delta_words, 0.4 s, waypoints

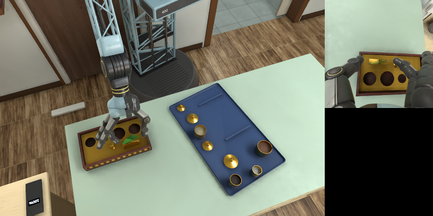R -153 835 396, 8 85 -53, -95 -9 -30, 83, tips 0 -55 176, 30 117 163, 0 52 178, -30 119 162. Camera 948, -3 85 53, 100 3 0

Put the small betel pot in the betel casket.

R right 144 up 24 near 55 tipnear 3 cw 1 tipright 2 close 1t500500500i500507494m500500500r500506494
